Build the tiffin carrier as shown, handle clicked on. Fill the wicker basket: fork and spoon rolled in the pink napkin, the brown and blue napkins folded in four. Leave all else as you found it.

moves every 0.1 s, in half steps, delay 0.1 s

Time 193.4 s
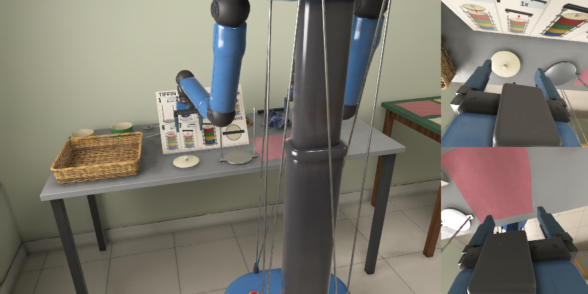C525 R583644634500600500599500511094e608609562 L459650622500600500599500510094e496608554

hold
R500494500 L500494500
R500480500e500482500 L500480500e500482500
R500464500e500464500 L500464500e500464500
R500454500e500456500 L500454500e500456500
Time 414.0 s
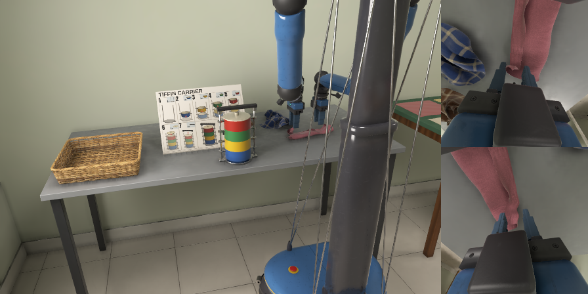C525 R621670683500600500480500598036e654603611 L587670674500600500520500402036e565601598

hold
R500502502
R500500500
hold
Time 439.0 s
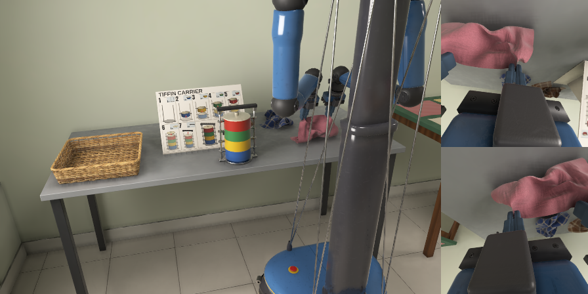C525 R625652659493594535402500480002e675603574 L593652653493594535402500480003e554606566

R507482468502500500500 L507480470
R503490484 L504490482
R500498496
hold
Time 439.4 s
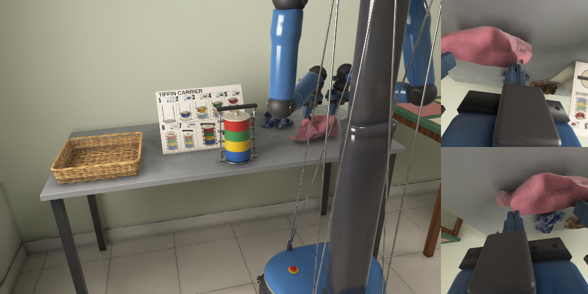C525 R627648652493592537402500480002e681601569 L594648646493593537402500480003e551605562

hold
hold
hold
hold
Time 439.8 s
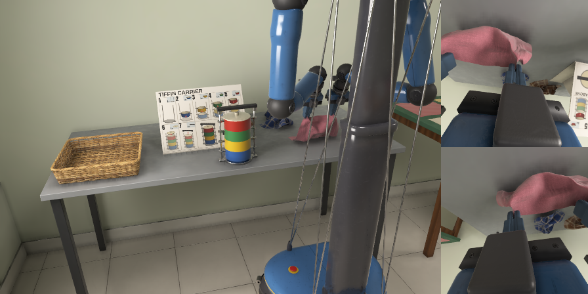C525 R627648653493593537402500480002e681601569 L594648646493593536402500480003e551605562

hold
hold
R506504478496500500500 L504504480498500500500
R510512455490500499500 L508512457494500499500
R513520443488500499500 L511522443490500499500
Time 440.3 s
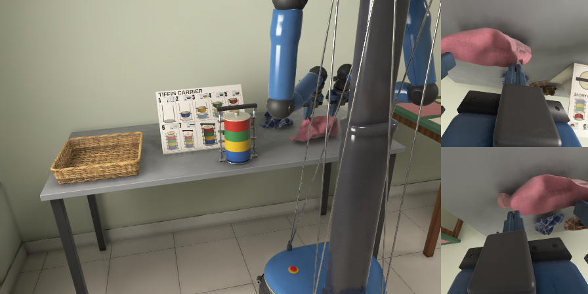C525 R627648651493593536402500480002e682600568 L595648645493593536402500480003e550605561

R511528439488500497500 L513528439486500499500
R512538437486500497500 L514538437486500497500
R513548441484500497500 L511548441486500497500
R511554445484500499500 L511556445484500497500
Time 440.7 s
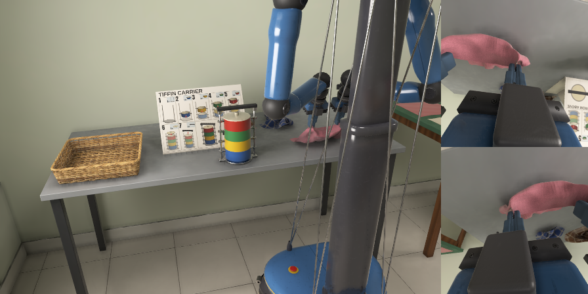C525 R630656636495596526402500480002e689598565 L598656630494596527402500480003e546604558

R511556449484500497500 L511558449482500496500
R510556455484500497500 L508556457482500496500
R507556462484500499500 L507554462484500497500
R507550470486500499500 L507550470488500497500
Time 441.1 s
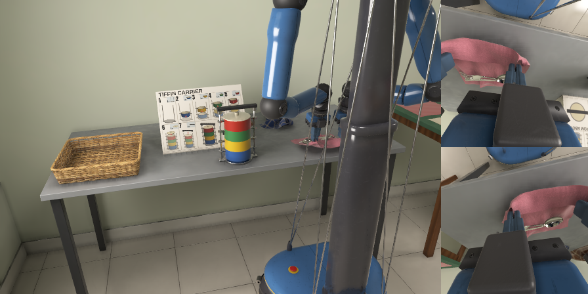C525 R632668626497599514402500480002e693596565 L600668619496599514402499480003e543604557

R504542480490500497500 L504544480490500497500
R501534488494500497500 L501534488492500497500
R501524494496500500510 L501524494494500497510
R504512498 L498512498
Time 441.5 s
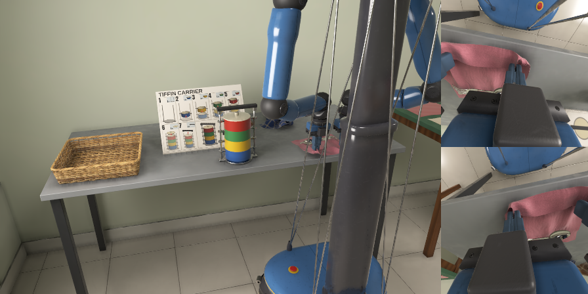C525 R633677622499600508402500480002e692597566 L600677615498600508402500480003e544604558

R508502501498500500528 L492502497500500500528
R516498501 L484498497
R520496504500500500530 L480494496500500500530
R518492504 L482490496
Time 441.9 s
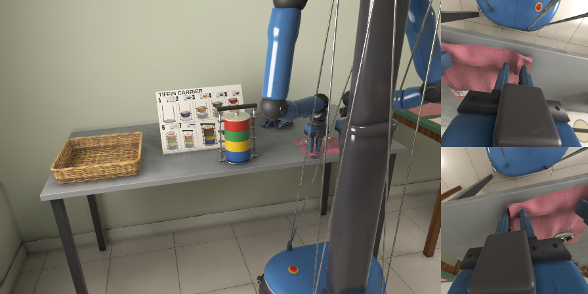C525 R636678622499600506402500480032e690597564 L598678615498600507402500480032e543604557

R514488503 L486490497
R508492501 L492492497
hold
hold
